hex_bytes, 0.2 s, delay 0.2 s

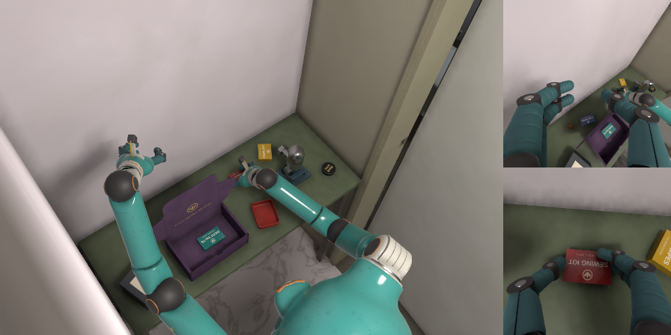R 0 1640 1000, -38 76 53, 74 -9 67, 54, tips 0 -40 145, 12 22 145, -12 41 147. L -249 1157 777, 6 59 81, 100 0 -7, 40, tips 0 29 146, 12 -27 147, -12 -27 147. Base. Camera 1660, 2 85 53, 100 -3 0

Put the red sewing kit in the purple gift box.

81B7CC6938A8827759AE98008747E98007AC7EB8007AC7EF800800800800800800AF5800800800800800800800800800800800800
